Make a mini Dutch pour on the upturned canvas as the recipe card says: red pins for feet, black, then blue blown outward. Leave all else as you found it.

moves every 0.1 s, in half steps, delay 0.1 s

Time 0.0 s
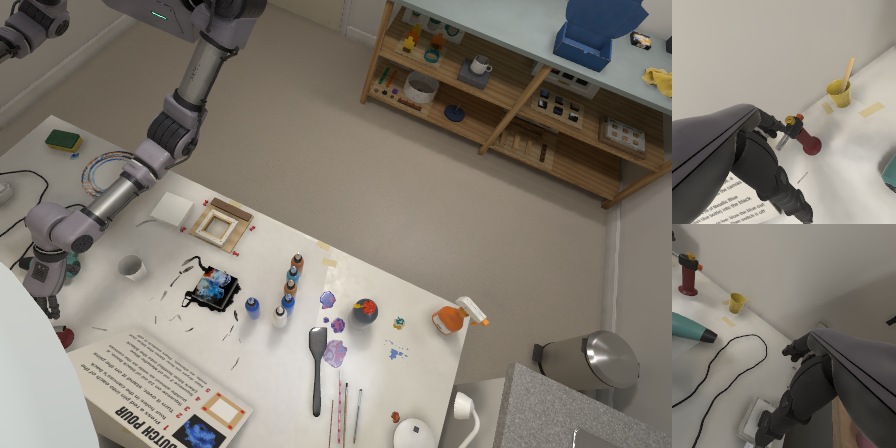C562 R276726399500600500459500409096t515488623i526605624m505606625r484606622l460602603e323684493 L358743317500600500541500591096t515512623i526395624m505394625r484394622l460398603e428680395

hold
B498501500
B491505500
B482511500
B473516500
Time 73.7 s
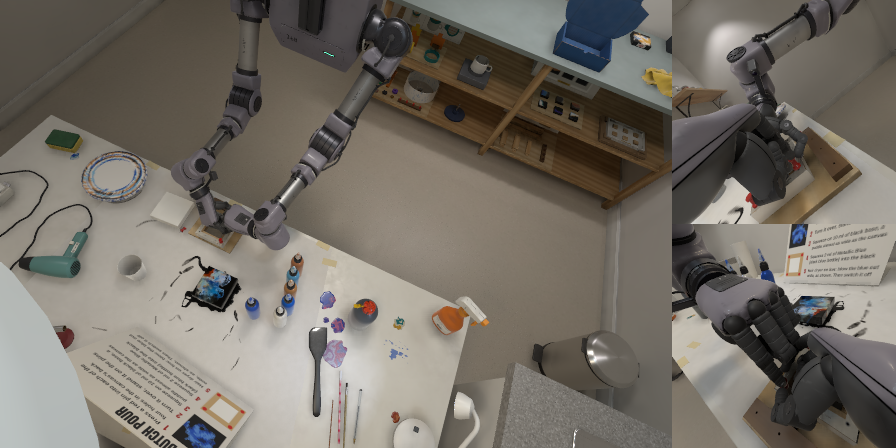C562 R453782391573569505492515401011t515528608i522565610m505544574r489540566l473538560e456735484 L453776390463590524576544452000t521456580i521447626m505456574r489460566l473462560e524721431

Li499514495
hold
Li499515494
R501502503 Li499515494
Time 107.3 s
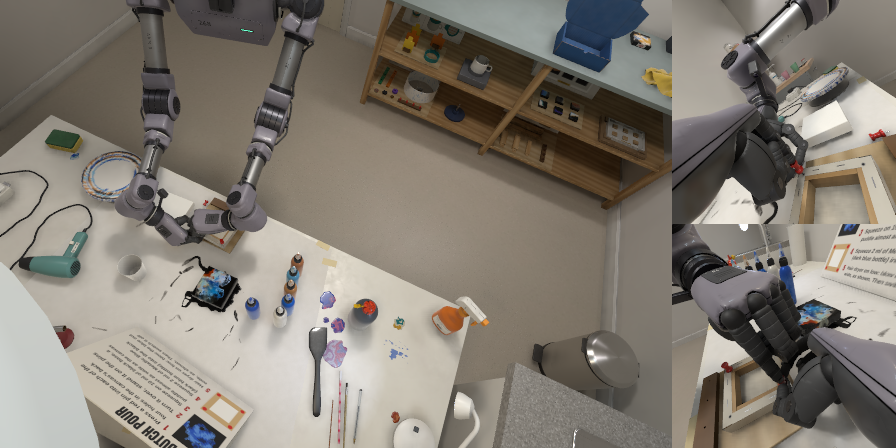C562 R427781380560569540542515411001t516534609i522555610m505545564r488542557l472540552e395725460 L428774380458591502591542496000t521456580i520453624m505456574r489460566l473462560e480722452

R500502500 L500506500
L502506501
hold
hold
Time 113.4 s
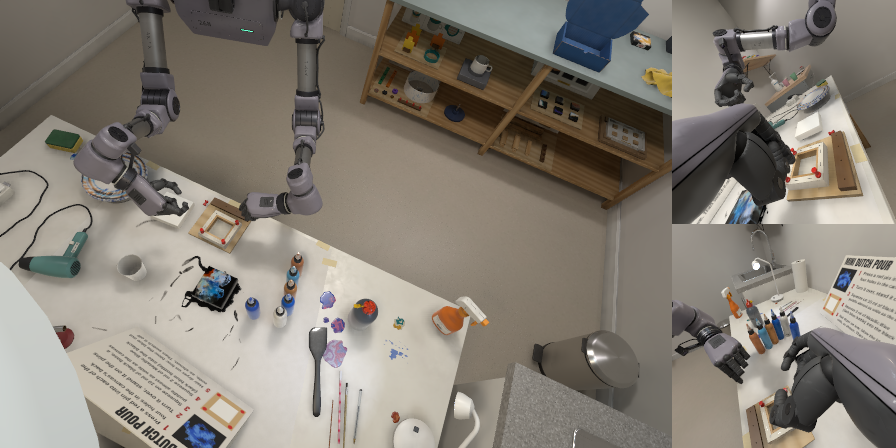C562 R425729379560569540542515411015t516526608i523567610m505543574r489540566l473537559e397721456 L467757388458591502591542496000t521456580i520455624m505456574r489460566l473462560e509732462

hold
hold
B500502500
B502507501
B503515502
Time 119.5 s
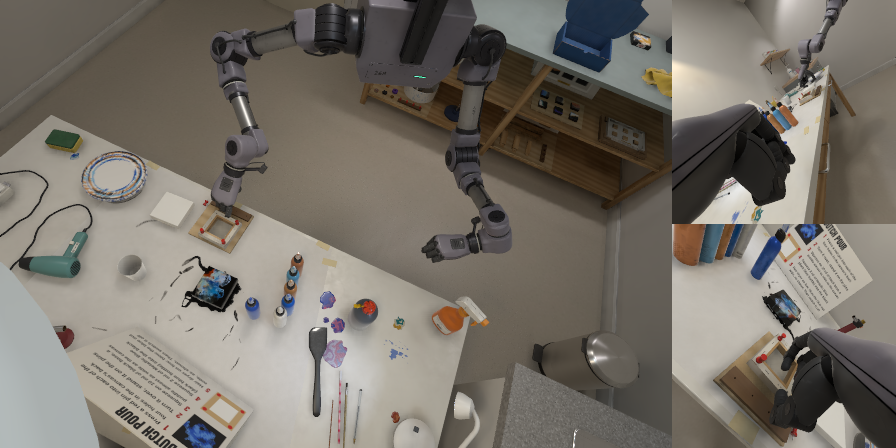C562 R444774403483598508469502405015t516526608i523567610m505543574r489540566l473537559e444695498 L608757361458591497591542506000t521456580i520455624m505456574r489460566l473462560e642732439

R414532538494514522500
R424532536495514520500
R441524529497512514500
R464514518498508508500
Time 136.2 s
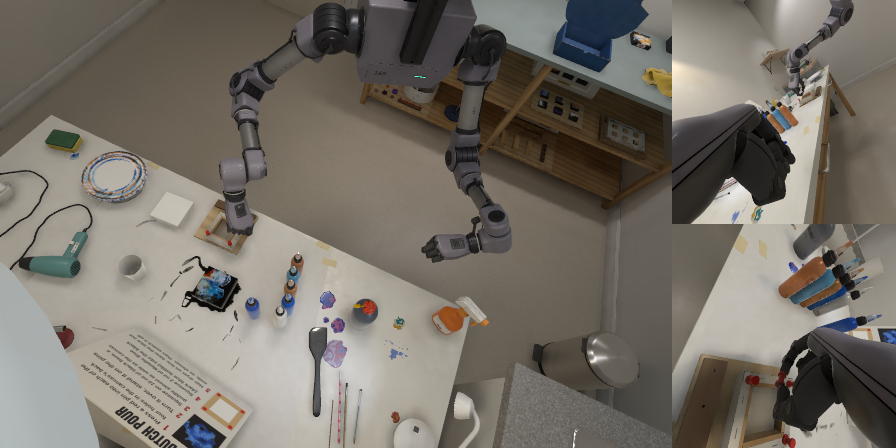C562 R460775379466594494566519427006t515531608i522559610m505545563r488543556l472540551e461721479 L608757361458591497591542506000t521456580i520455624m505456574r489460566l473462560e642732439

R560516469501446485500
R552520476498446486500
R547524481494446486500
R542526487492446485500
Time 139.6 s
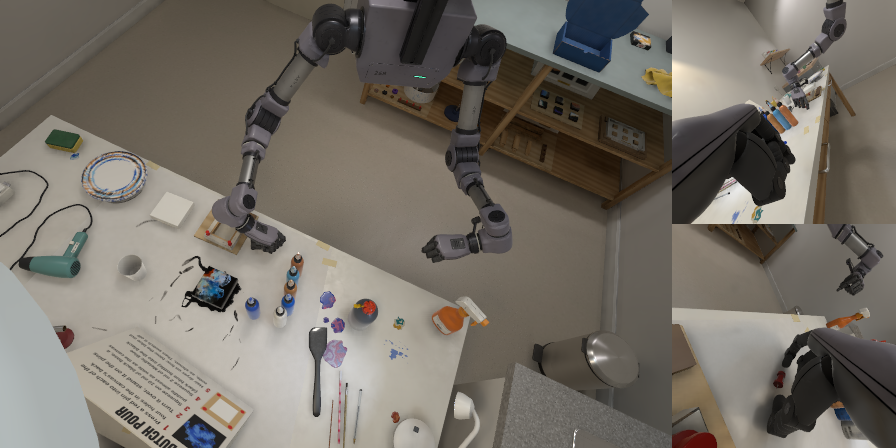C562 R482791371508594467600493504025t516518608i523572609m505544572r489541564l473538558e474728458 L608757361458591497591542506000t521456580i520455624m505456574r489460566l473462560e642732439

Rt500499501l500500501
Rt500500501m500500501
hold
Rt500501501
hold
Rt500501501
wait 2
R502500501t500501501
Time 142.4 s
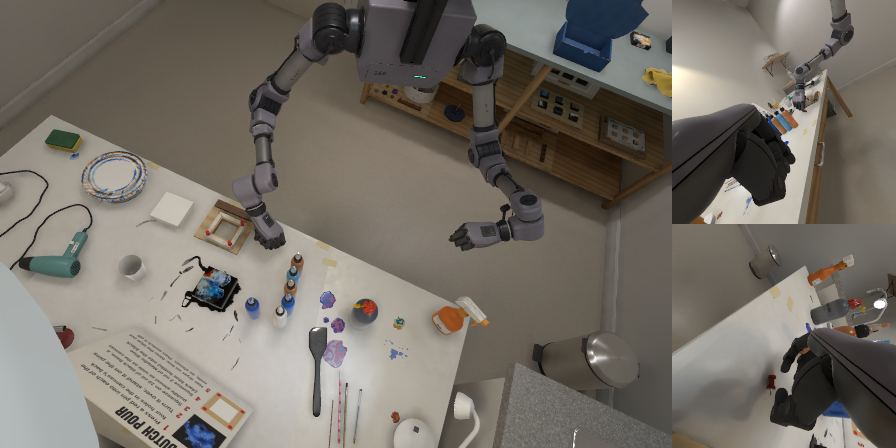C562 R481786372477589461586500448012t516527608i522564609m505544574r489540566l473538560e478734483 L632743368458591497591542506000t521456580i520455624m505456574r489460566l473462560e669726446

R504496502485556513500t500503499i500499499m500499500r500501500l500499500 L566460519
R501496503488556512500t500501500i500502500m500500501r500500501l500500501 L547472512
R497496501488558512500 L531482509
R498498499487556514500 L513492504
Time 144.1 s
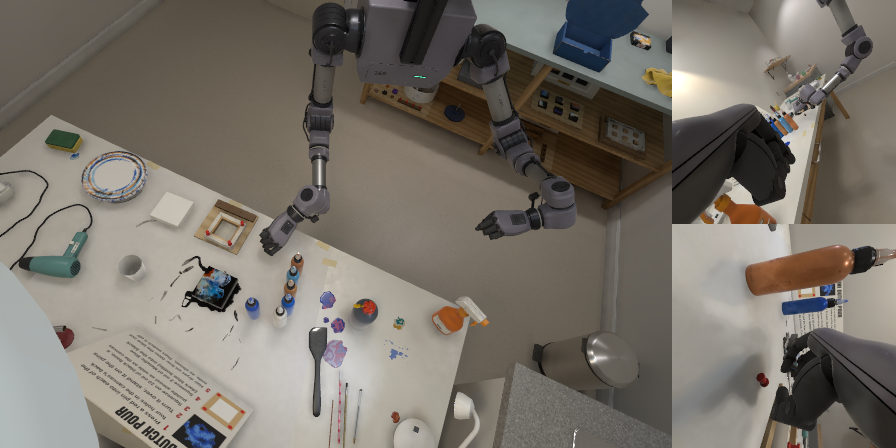C562 R479783374429571502484486402009t516529608i522564609m505543574r489540566l473537560e521744477 L645735372458591497591542506000t521456580i520455624m505456574r489460566l473462560e681720449

R499508502
R499516502500498500500
R499524502
R500526500500498500500
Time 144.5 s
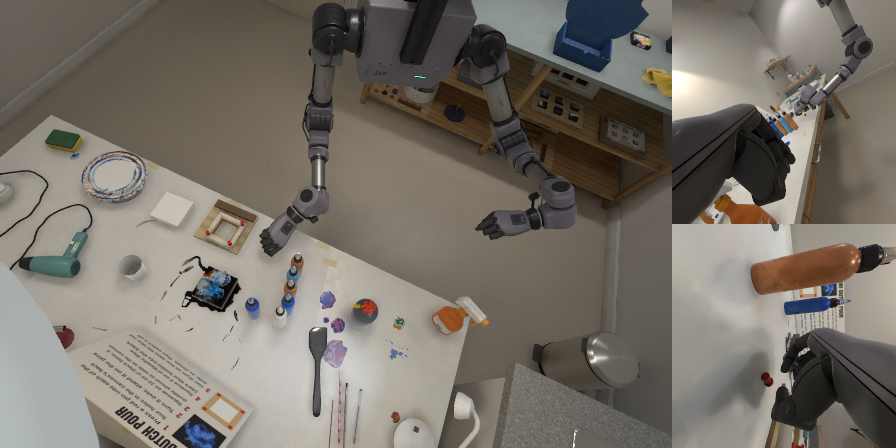C562 R479786374429570501485486402009t516529608i522564609m505543574r489540566l473537560e520744477 L645735372458591497591542506000t521456580i520455624m505456574r489460566l473462560e681720449

R498520499
R500512500
R500506500
hold
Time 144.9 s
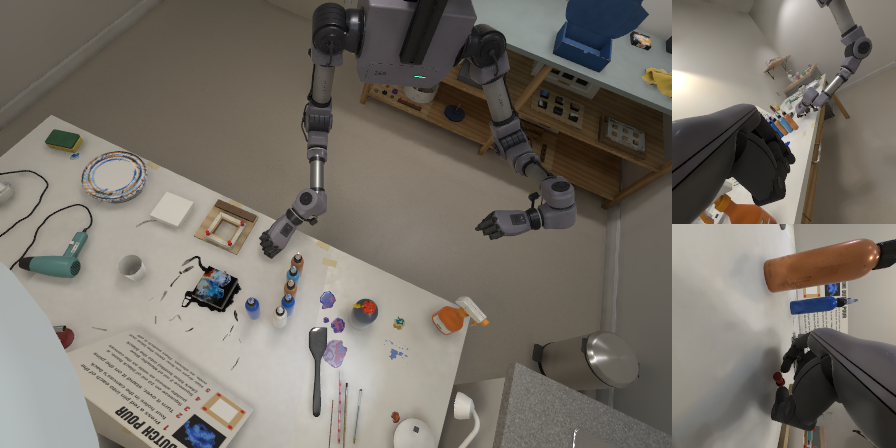C562 R479790374429570501485486402009t516529608i522564609m505543574r489540566l473537560e519744477 L645735372458591497591542506000t521456580i520455624m505456574r489460566l473462560e681720449

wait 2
R500502500
R500506500
R500508500
R500508500
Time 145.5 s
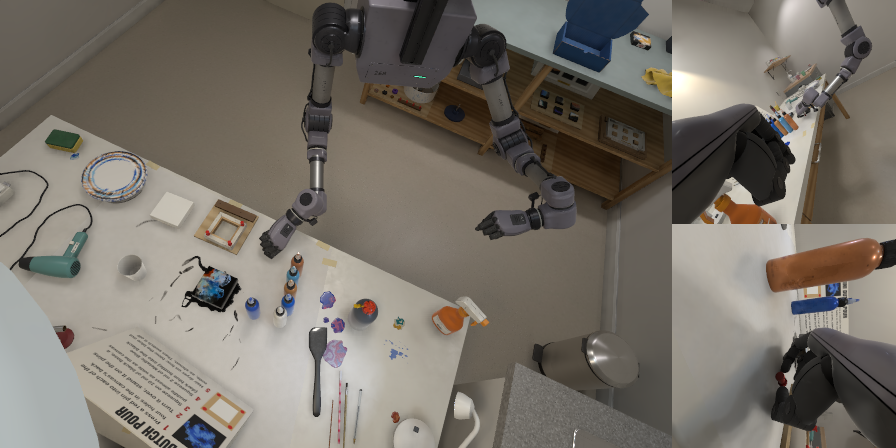C562 R479790374429570501485486402009t516529608i522564609m505543574r489540566l473537560e519744477 L645735372458591497591542506000t521456580i520455624m505456574r489460566l473462560e681720449

R500500500
Rt500499501
Ri500501501
hold
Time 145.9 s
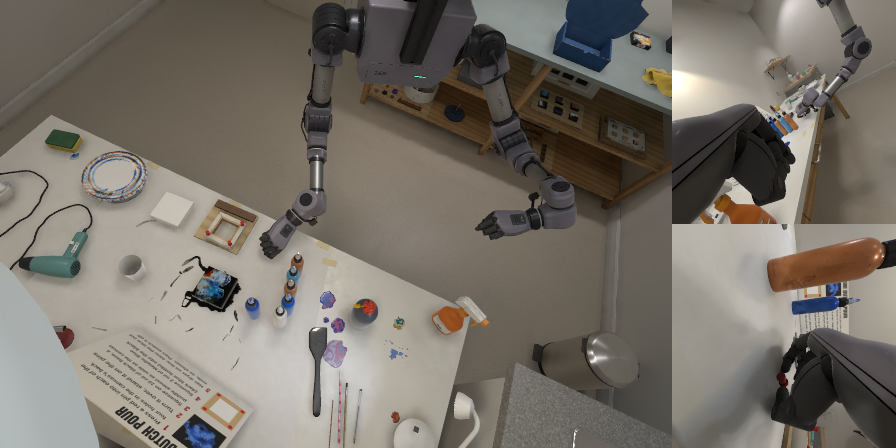C562 R479790374429571501485486402010t515529609i522564609m505543574r489540566l473537560e519744477 L645735372458591497591542506000t521456580i520455624m505456574r489460566l473462560e681720449

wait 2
Rt500502500i500499501
Rt500505500i499496501
Ri499495500
Ri499495500
R501504503t500502500i499495500
Rt500502500i499495500
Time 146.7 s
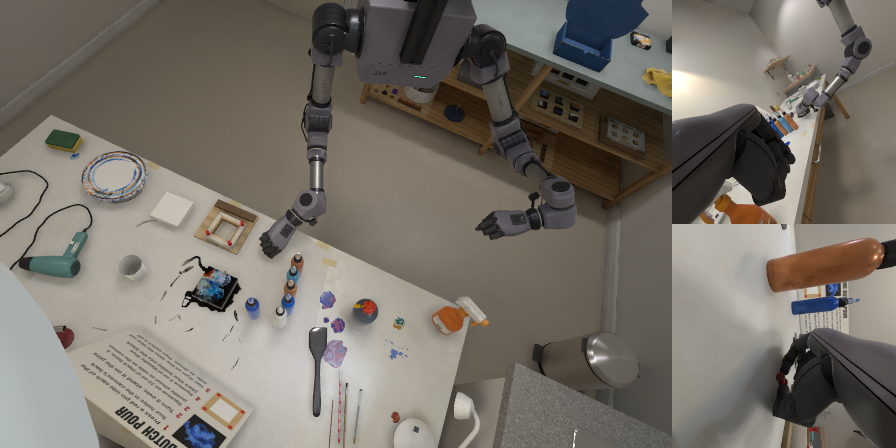C562 R479790374429571500485486402003t515533609i522559610m505543574r489540566l473537560e519744476 L645735372458591497591542506000t521456580i520455624m505456574r489460566l473462560e681720449

R501502503t500503500i499495500
Rt500504500i499495500
Rt501501498i500498498
Rt502504497i500496497m500500498r500500498l500500498
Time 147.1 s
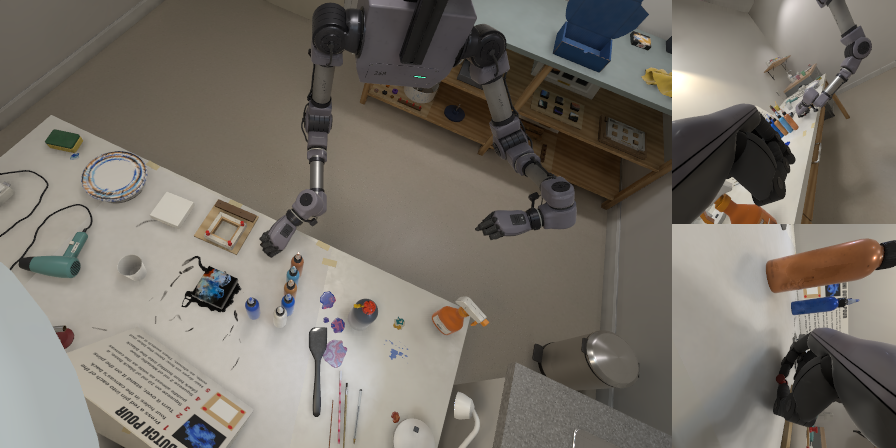C562 R479790374429571500485486402000t515535610i522556611m505543574r489540566l473537560e519744477 L645735372458591497591542506000t521456580i520455624m505456574r489460566l473462560e681720449

Rt502506496i500494495m500500497r500500497
Rm500500497r500500497l500500497
Rt501507497i500493497m500500497r500500497
Rm500500497r500500497l500500498
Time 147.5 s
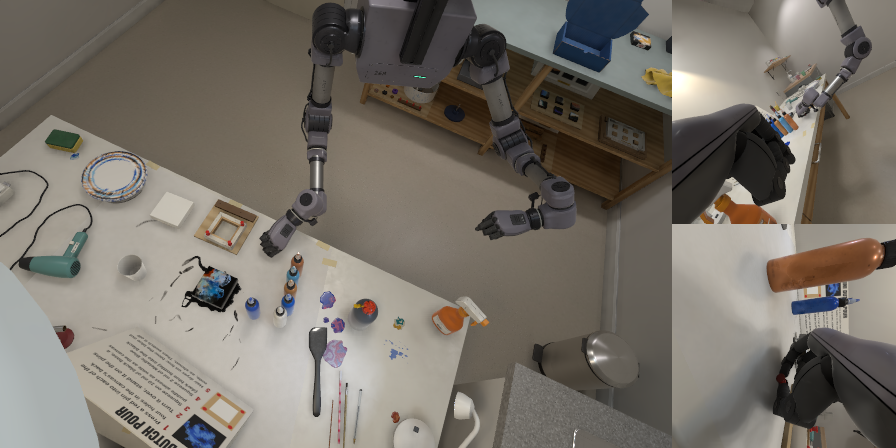C562 R479790374429571501485486402001t515534608i522556609m505544571r489540563l473537557e519744477 L645735372458591497591542506000t521456580i520455624m505456574r489460566l473462560e681720449

Rm500500497r500500497l500500498
R500500500
Rm500500497r500501497l500501498
R500498500
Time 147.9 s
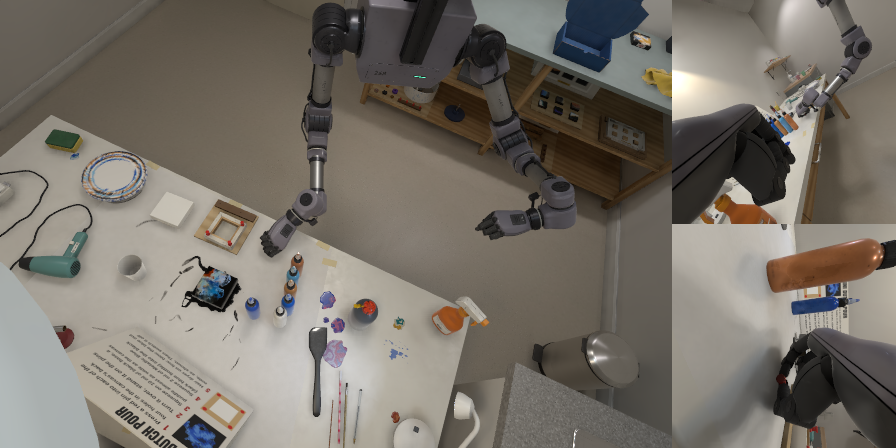C562 R479790374429571501485486402000t515534609i522556610m505544568r489540559l473538555e519744477 L645735372458591497591542506000t521456580i520455624m505456574r489460566l473462560e681720449

R499492502m500500497r500501498l500501498
R499484502t501504498i500496497m500500497r500501498l500501498
R500478500t501503499i500497498m500501499r500501500
R501474498m500501501r500500501l500501500
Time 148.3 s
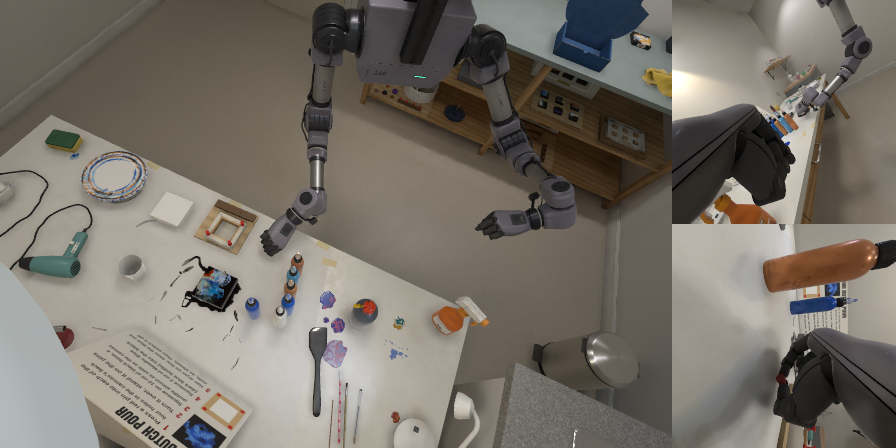C562 R479788374429571501485486402001t515534609i522556610m505544564r488542556l473539552e520744477 L645735372458591497591542506000t521456580i520455624m505456574r489460566l473462560e681720449

R501476498m500500502r500500502l500500501
R500480500l500500502
R500488500
hold
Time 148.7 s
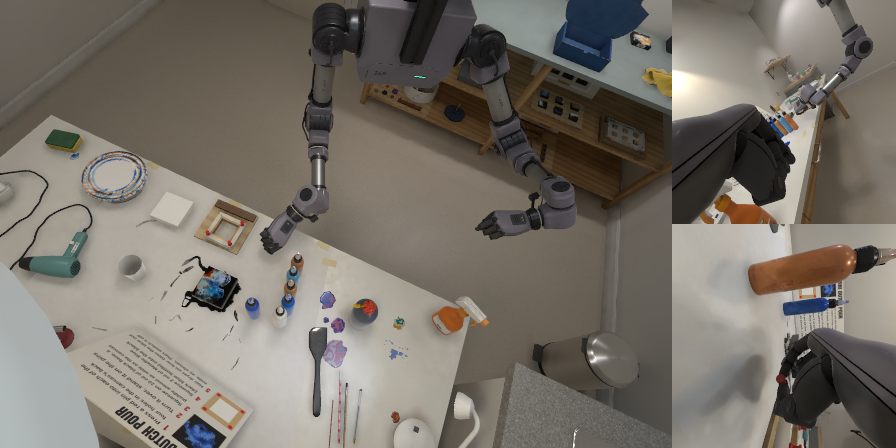C562 R479783374429571501485486402001t515534609i522556610m505544566r488542558l472539553e520744478 L645735372458591497591542506000t521456580i520455624m505456574r489460566l473462560e681720449

hold
R495494491t501504498i500496498m500500501r500499501
R489484477l500500499
R480472459t501505498i500495498m500500499r500500499
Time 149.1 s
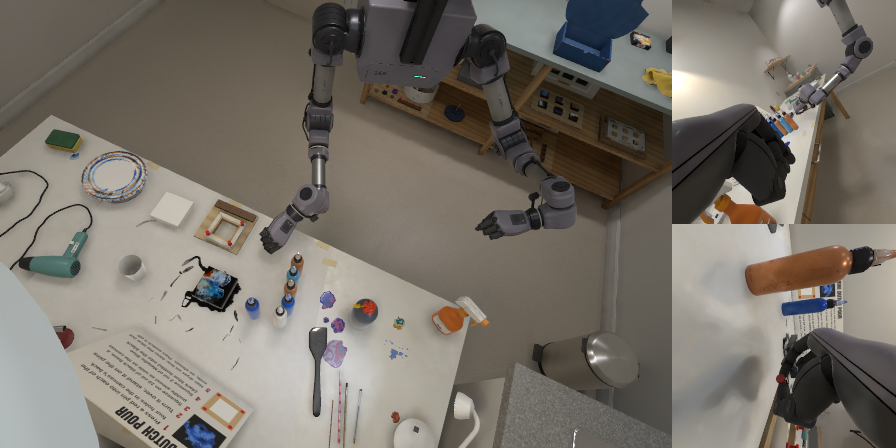C562 R478782373429571501485486402001t515534609i522556610m505544566r488541559l472539554e519744475 L646735372458591497591542506000t521456580i520455624m505456574r489460566l473462560e681720449

R477464447
R475460441
R475460443
R479470456
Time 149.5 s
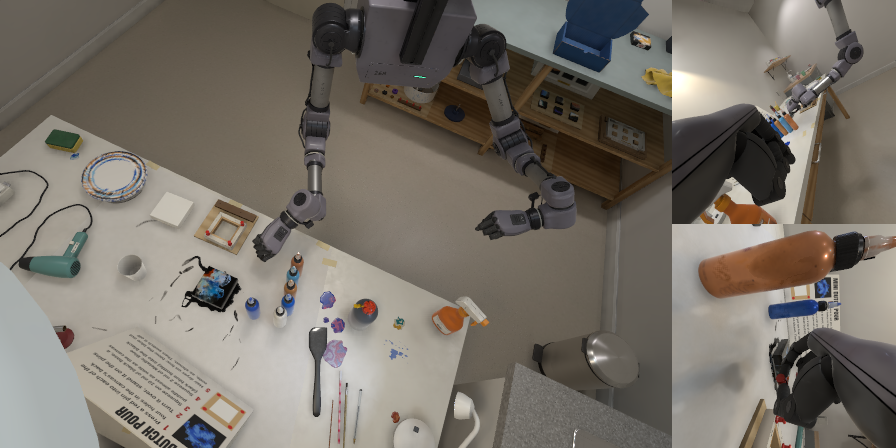C562 R473774361429571501485486402001t515534609i522555610m505544565r488542558l472539553e515743463 L645735372458591497591542506000t521456580i520455624m505456574r489460566l473462560e681720449

R487480471
hold
R499498497
hold
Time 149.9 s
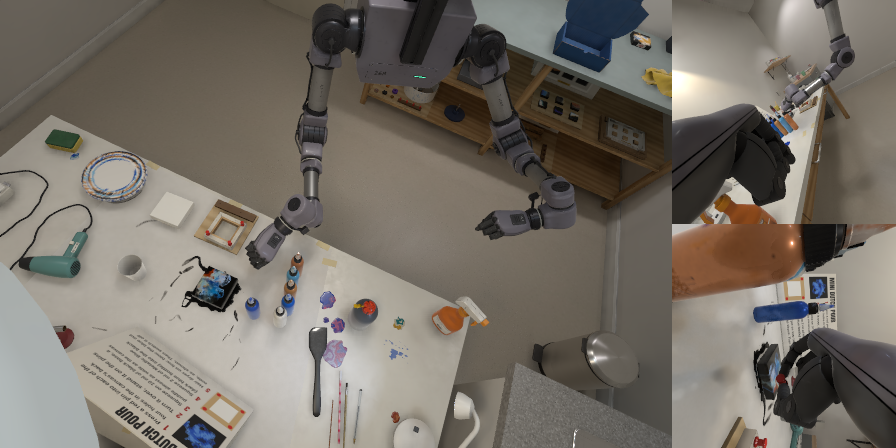C562 R470771356429571501485486402001t515534609i522555610m505544565r488542558l472539553e514742459 L645735372458591497591542506000t521456580i520455624m505456574r489460566l473462560e681720449

hold
hold
B499494494
B498483484
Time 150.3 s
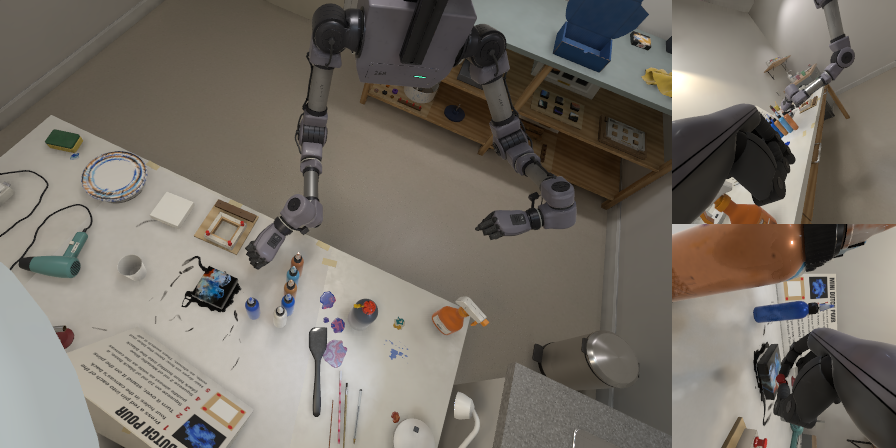C562 R470771356429571501484486402001t515534609i522555610m505544565r488542558l472539553e513742460 L645735371458591497591542505000t521456580i520455624m505456574r489460566l473462560e680720448

B496471473
B493460463
B491450454
B490444449
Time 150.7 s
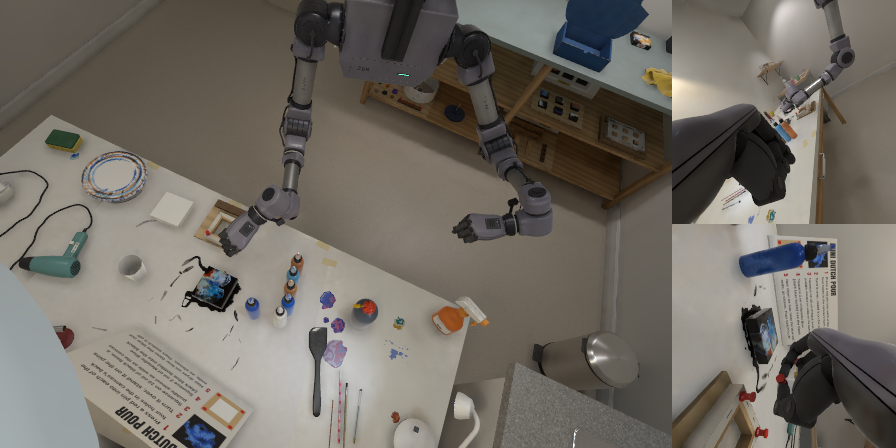C562 R439770371430571508474486404001t515534609i522555610m505544565r488542558l472539553e494742469 L615735367458591502591542496000t521456580i520455624m505456574r489460566l473462560e659720440

B489439443
B489438441
B488437440
B489440444
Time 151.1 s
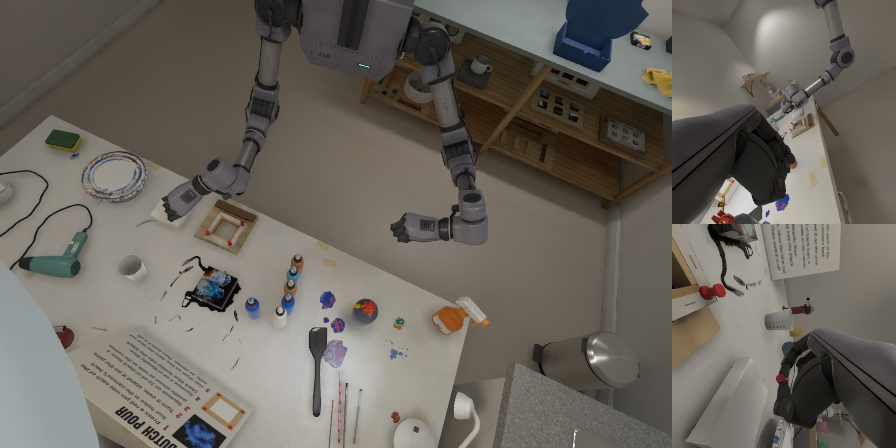C562 R392770402432571521458486411001t515534609i522555610m505544565r488542558l472539553e464742489 L565735367459591510588542480000t521456580i520455624m505456574r489460566l473462560e621720431

B490445449
B491452454
B493460462
B495471472
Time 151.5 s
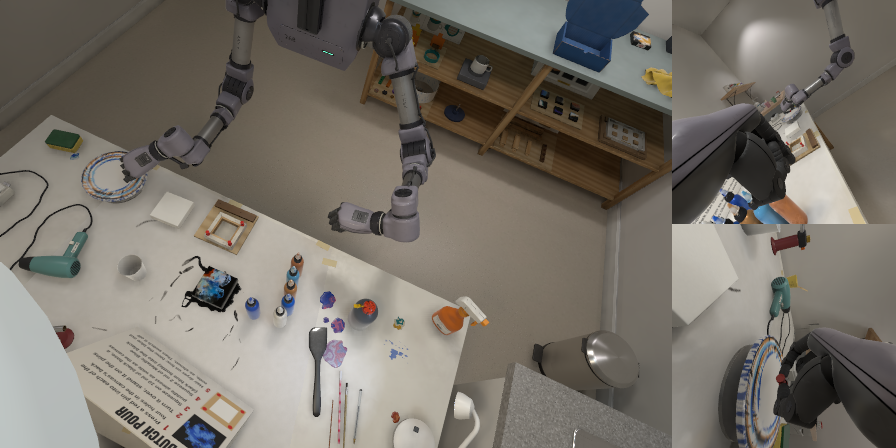C562 R359770433436571530446486417001t515534609i522555610m505544565r488542558l472539553e443742508 L525735374461591515585542467000t521456580i520455624m505456574r489460566l473462560e591720429

B497482483
hold
hold
hold
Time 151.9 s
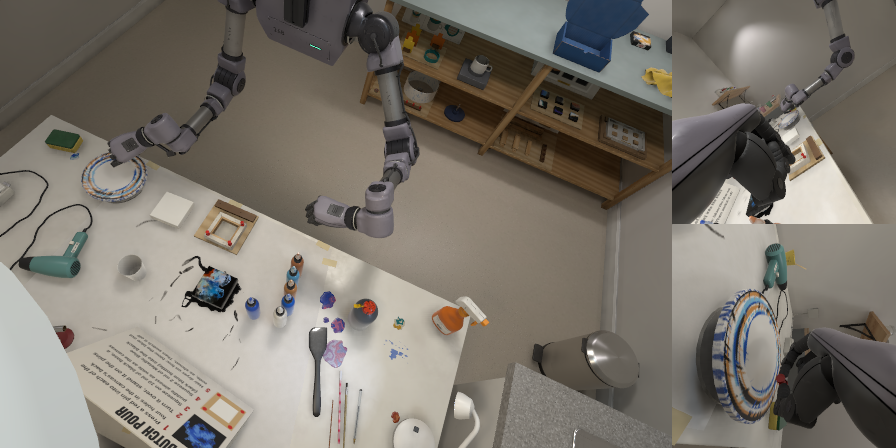C562 R354770440437571532443486419001t515534609i522555610m505544565r488542558l472539553e439742513 L518735376461591516584542465000t521456580i520455624m505456574r489460566l473462560e584720429

hold
hold
hold
Ri500495496m500501499l500500499
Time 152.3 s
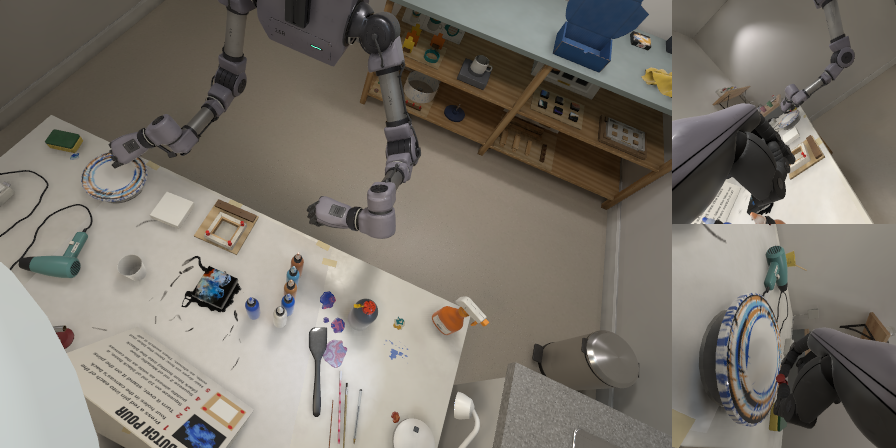C562 R354770440437570532443486419001t515534609i522555610m505544565r488542558l472539553e440742513 L518735376461591516584542465000t521456580i520455624m505456574r489460566l473462560e585720429

hold
hold
hold
R514500494499498493500
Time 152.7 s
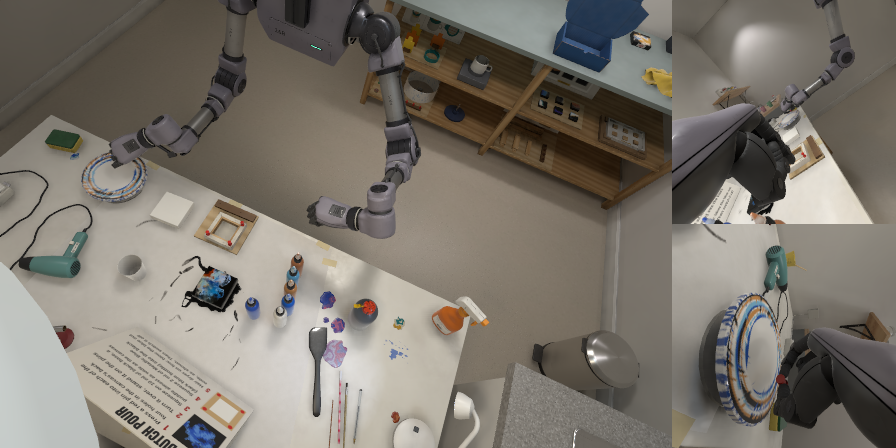C562 R354770440437570532443486419001t515534609i522555610m505545564r488542558l472539552e440742513 L518735376461591516584542465000t521456580i520455624m505456574r489460566l473462560e585720429

R532500485497496483500
R556500472493492470500
R574498463492490458500 L498500499
R586498457492488454500i500494497r500501499 L487504503
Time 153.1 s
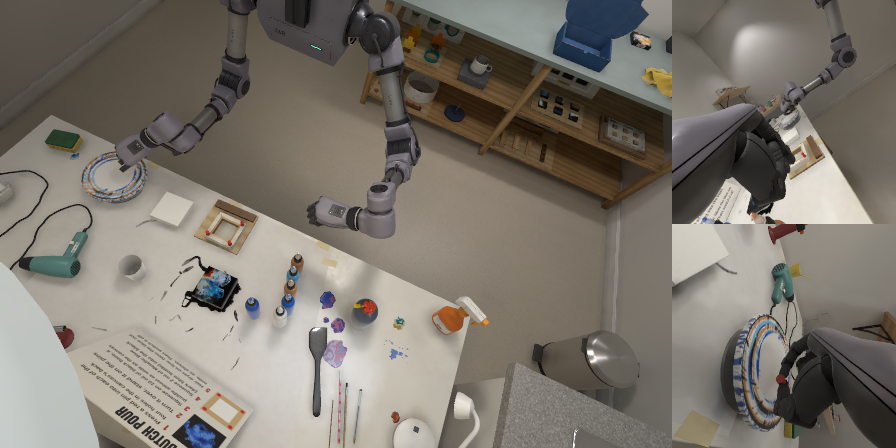C562 R366771434452584526445494417001t515534609i522555609m505545564r488542558l472539552e445742509 L518735376461591516584542465000t521456580i520455624m505456574r489460566l473462560e584720429

R590500453490486448500t502506498l500501500 L472512506500502500500
R589502455490486448500t502508497i499493496m500500499r500501499l500501499 L450522511500504500500
R590500453490488448500t502509496i499492495 L429528517500504500500
R592502454491488446500i499491495r500500499 L415534519500506500500
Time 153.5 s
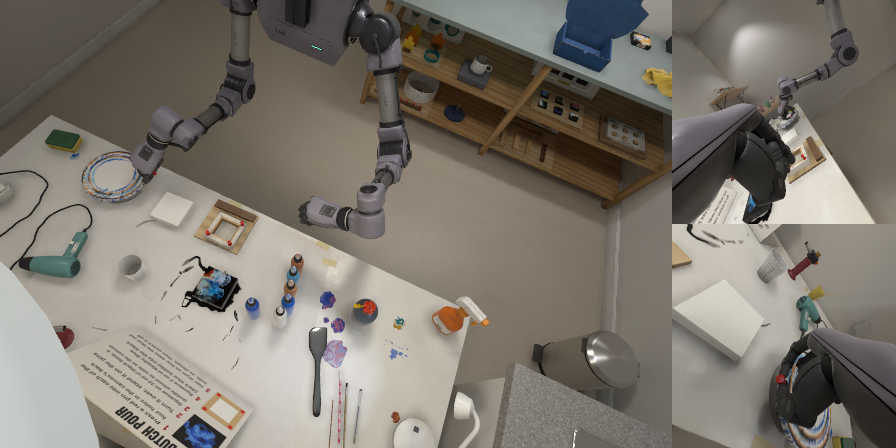C562 R387772423484598515454506411001t515534609i522555610m505545563r488543557l472540551e449740502 L508739378461591517583542463000t521456580i520455624m505456574r489460566l473462560e574725430

R592504454491486446500t502511495i499490494 L412536519500506500500
R590504453490486448500 L410536520500506500500
R589506455489488446500m500500499 L410536520498506499500
R587506454489488446500 L411536519498506499500
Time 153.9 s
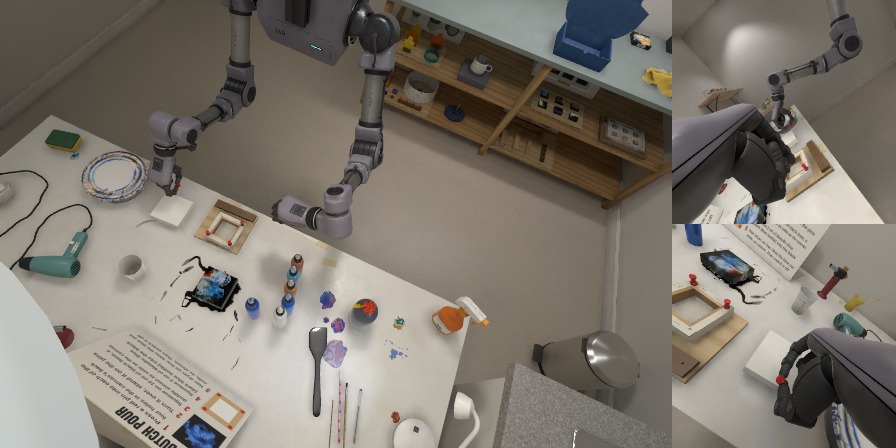C562 R409773413521597508468515406001t514534609i522555610m505545563r488543556l472540551e449739497 L488747383462591519581542459000t521456580i520455624m505456574r489460566l473462560e552730434

R590506453491488446500 L410538520
R590508453490488448500 L410536520498504499500
R589510455490488448500 L412536519498506499500
R581514457491490451500 L410536520500506500500
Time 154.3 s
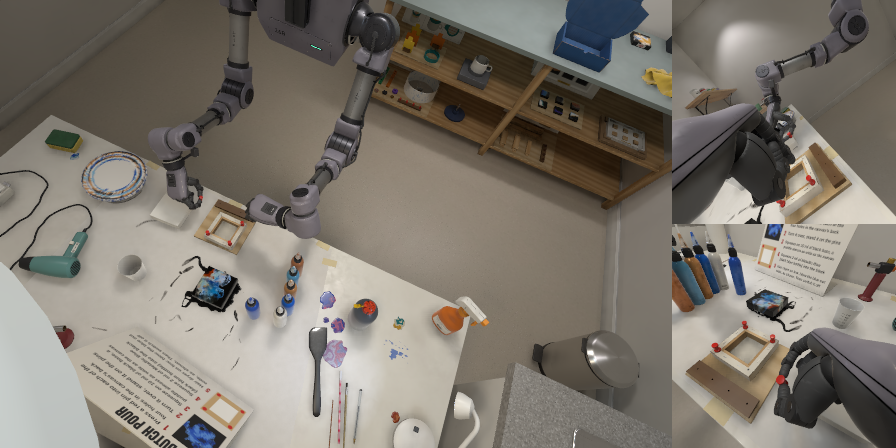C562 R430774402556583505484517403001t514534609i522555610m505545562r488543556l472540551e448737492 L468756388464591521579542456000t521456580i520455624m505456574r489460566l473462560e533730438

R567516464491492460500 L410536520500506500500
R545522477495496473500 L414536520497506501500
R523528489498498486500 L420536518497504501500
R509524495 L434536517498502499500
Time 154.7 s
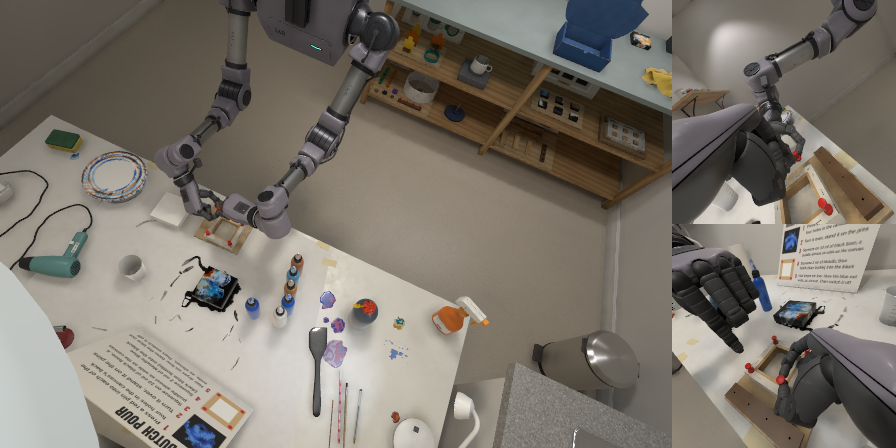C562 R441778397572569505492516402001t514534609i522555610m505545562r488543556l472540551e446735489 L449764392464591523577542452000t521456580i520455624m505456574r489460566l473462560e518724438

R501516498t503509495i499492495 L452532516500502500500
R500510500t503506497i499494497 L472524511
Rt503505497i499495497m500500501 L488514505
Rr500500501 L496508503
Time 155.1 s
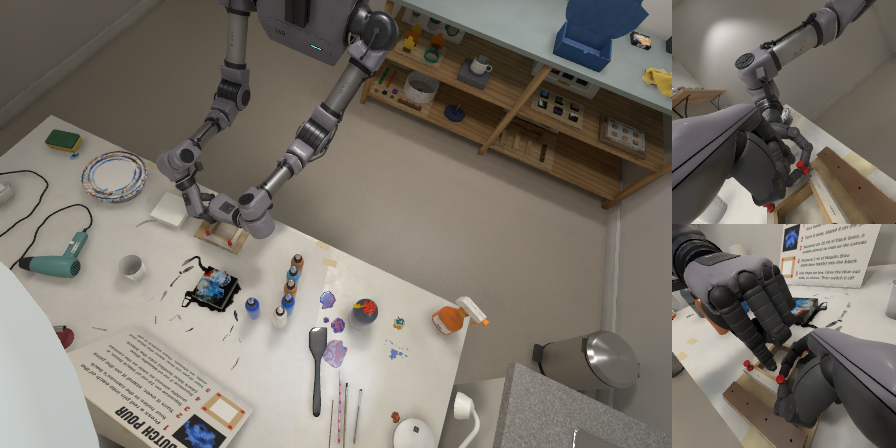C562 R442780396572569505492515401001t515534609i522555610m505545563r488543556l472540551e446735489 L442769395464591523576542451000t521456580i520455624m505456574r489460566l473462560e513721438

Rl500500501 L499504502
Rm500500501
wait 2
R500502500 L496502503
R498504499 L495506506
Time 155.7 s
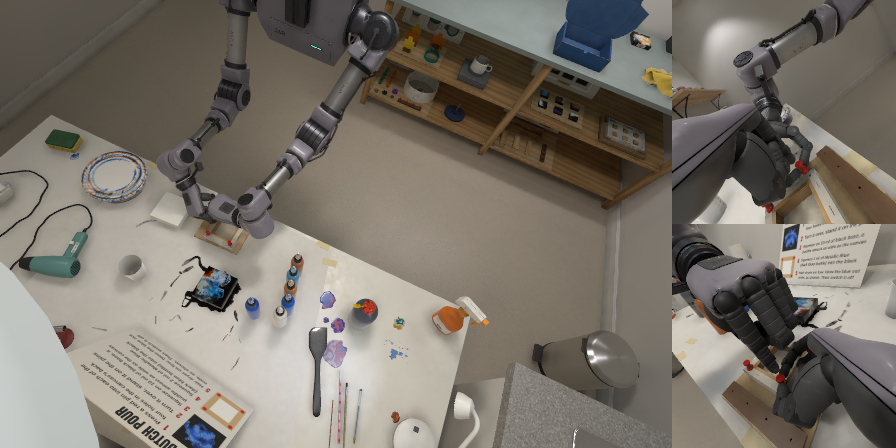C562 R442780397572569505492515402001t516534609i522555610m505545564r488543557l472540552e446735489 L442770395464591523576542451000t521456580i520455624m505456574r489460566l473462560e513721438

R497504501 L495510506
R499504502 L495514506
L496512503
L500508500
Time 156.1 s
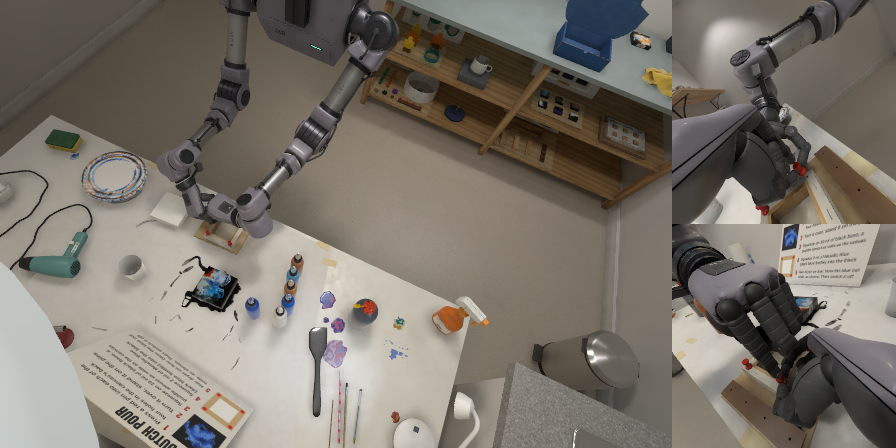C562 R441781397572569505492515402001t516534609i522555610m505545564r488543557l472540552e446735489 L441772396464590523576543451000t521456580i520455624m505456574r489460566l473462560e513721438

hold
L500502500
hold
hold
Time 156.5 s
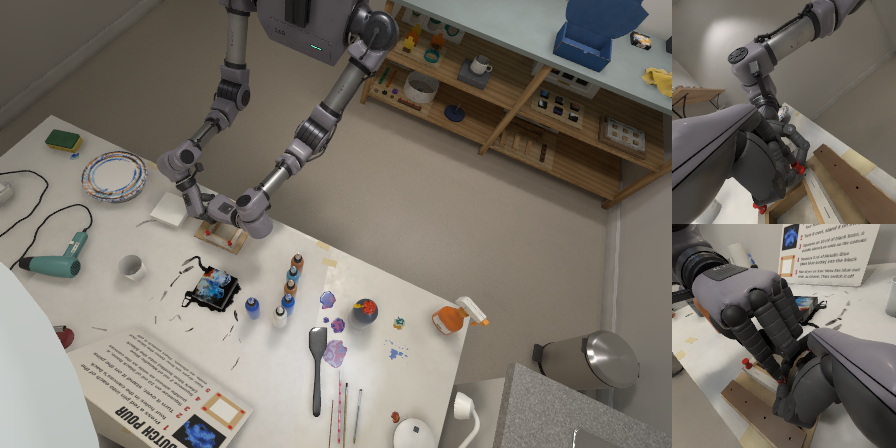C562 R441781397572569505492515402001t516534609i522555610m505545564r488543557l472540552e446735489 L441773396464591523576543451000t521456580i520455624m505456574r489460566l473462560e513721438

R498502499 L500502500
L502504501
R500502500 L502506501
R500502500 L500506500
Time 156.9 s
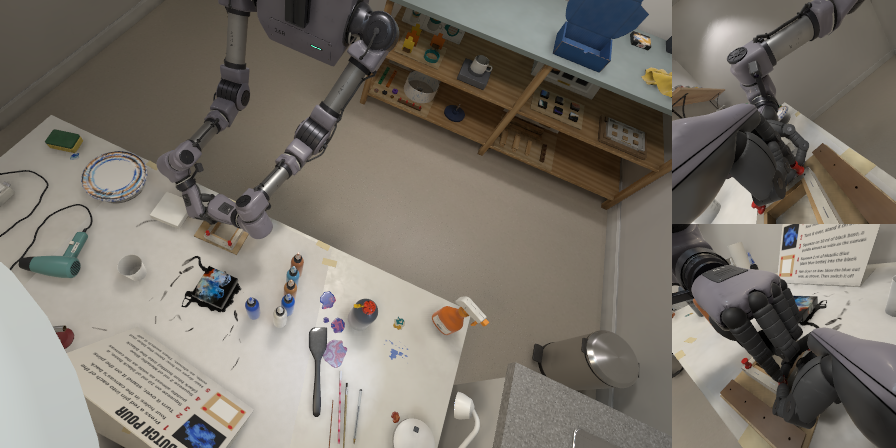C562 R441781397572569505492515402001t516534609i522555610m505545564r488543557l472540552e446735489 L441774396464591523576543451000t521456580i520455624m505456574r489460566l473462560e513721438

R500504500 L500506500
L502506501i500498501
hold
Li500498501
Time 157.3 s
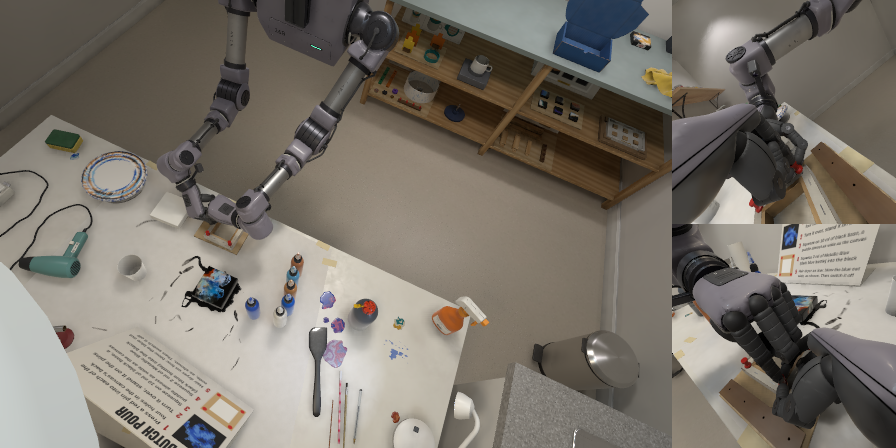C562 R441782397572569505492515401002t516533609i522555610m505545564r488543557l472540552e445735489 L441775396464590523576543451000t521456580i520453624m505456574r489460566l473462560e513721438

hold
hold
L502504501
R500502500 L502508501
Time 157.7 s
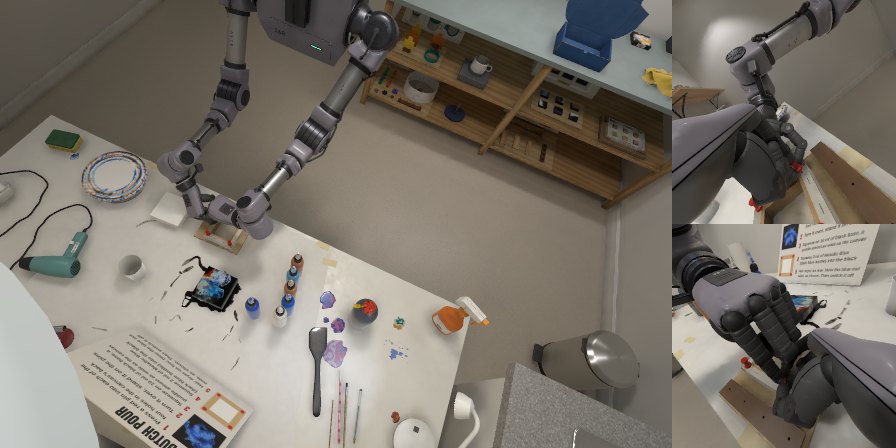C562 R441782397572569505492515401002t516533609i522555610m505545564r488543557l472540552e445735489 L441775396464591523576543451000t521456580i520453625m505456574r489460566l473462560e513721438

L502510501
hold
L504508502
Li500501500
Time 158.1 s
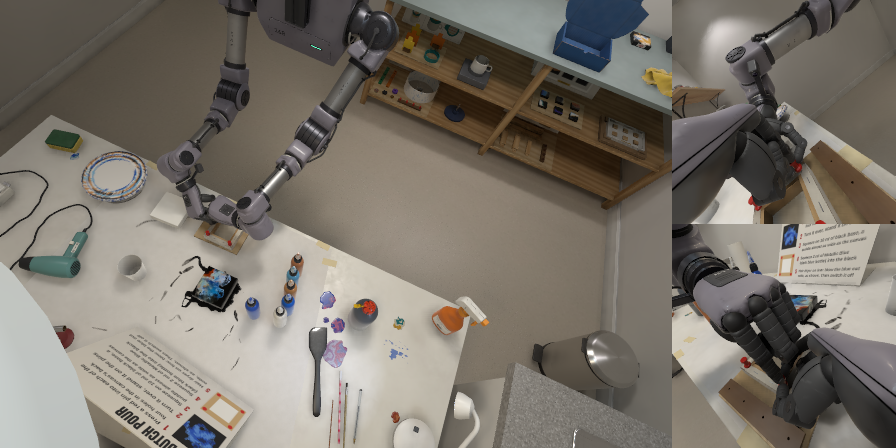C562 R441782397572569505492515401002t516533609i522555610m505545564r488543557l472540552e445735489 L441775396464590523576543451000t521456580i520452625m505456574r489460566l473462560e513721437

hold
L501508503
Li500503499
Rt500505498i500497498 L501508503
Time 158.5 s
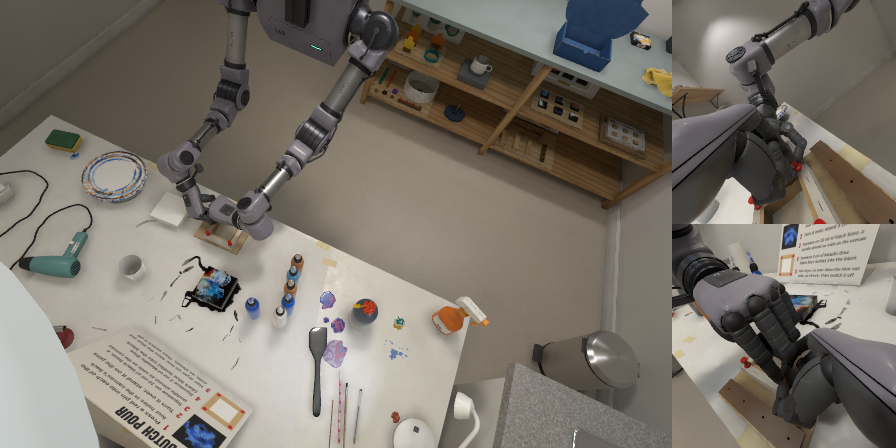C562 R441782397572569505492515401002t516533609i522555610m505545564r488543557l472540552e445735489 L441775396464590523576543451000t521456580i521451625m505456574r489460566l473462560e513721437

Rt500502499i500499499 L501510503i500503499
R500502500t500499500i500501500 L503514504i500503499
L503516504i500503499
Rt500498500i500502500 L505518504i500504499
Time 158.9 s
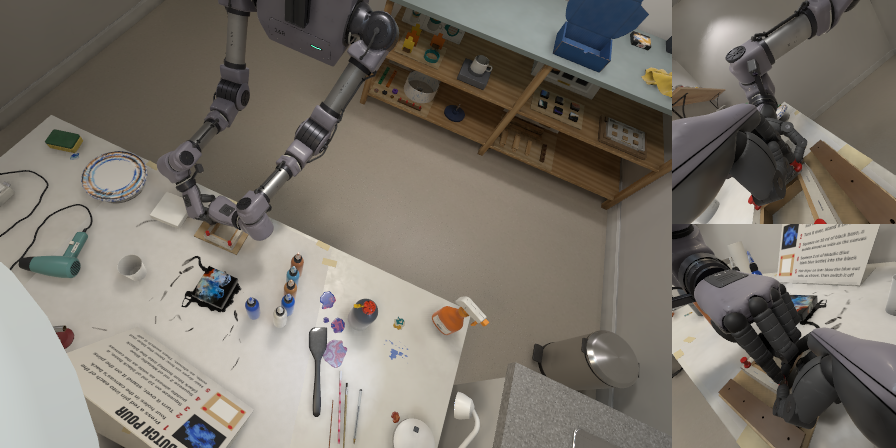C562 R441782396572569505492515401002t515533609i522555609m505545564r488543557l472540552e445735489 L441776396464590523576543451000t521456580i521452625m505456574r489460566l473462560e513720437

hold
Rt500496500i500503500
Rt501492501i501508500m500499503r500499503l500499502 Li500505498
Rt501494500m500499506r500499505l500499504
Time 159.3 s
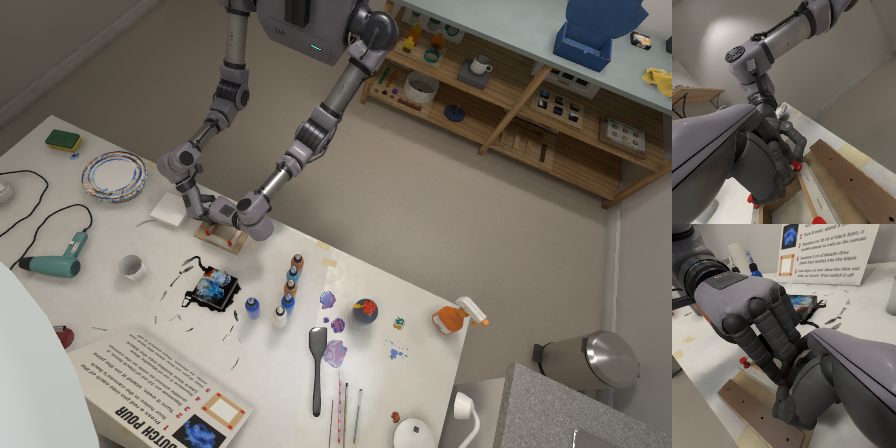C562 R441782396572569505492515401007t515530609i522558609m505545564r488543557l472540552e445735489 L441776396464590523576543451000t521456580i521451625m505456574r489460566l473462560e513720437

Rt500498499m500499507r500499505l500499504
Rt499502499m500500506r500499505l500499504
R503502504t499503500m500500504r500499504l500499503
Rt500502500r500499503l500499503
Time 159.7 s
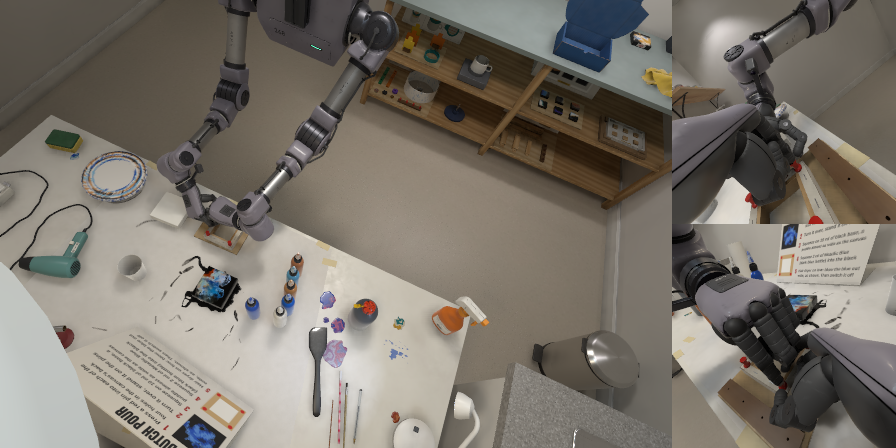C562 R441782397572569505492515401013t515527608i522565609m505543572r489541564l473539557e445735489 L441777396464590523576543452000t521456580i520452625m505456574r489460566l473462560e513720437

Rm500500501
R502500501
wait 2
L502512505
L502516505
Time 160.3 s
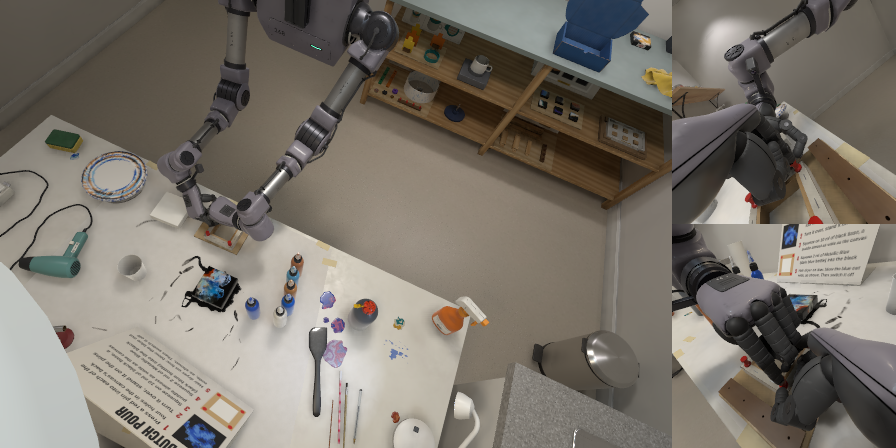C562 R441783397572569505492515401011t515528608i522565609m505543574r489540566l473538559e446735489 L441777396464590523576543451000t521456580i520452625m505456574r489460566l473462560e513720437

L504518506
L505520507i500504498
L505522507499500497500
Li500503499
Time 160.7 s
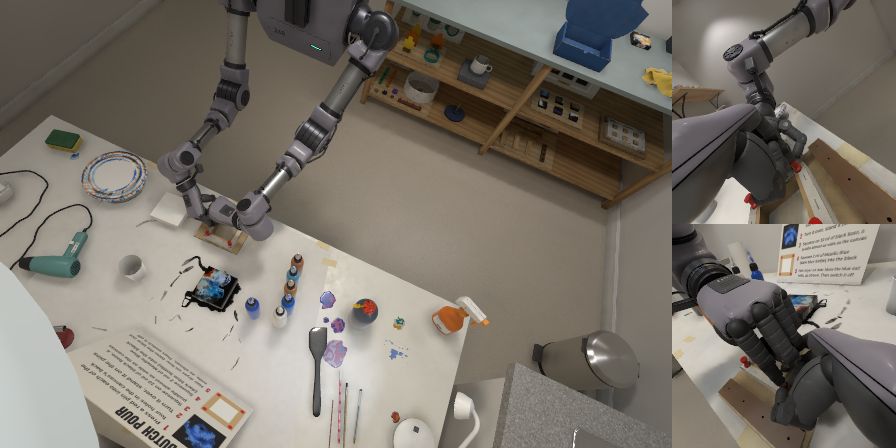C562 R441782397572569505492515401011t515528608i522565609m505543574r489540566l473538559e446735489 L441777396463590523576543451000t521456580i520452624m505456574r489460566l473462560e513720437

Li500501500
Li499506498
Li500504498
R500498504 L503516508i500506497
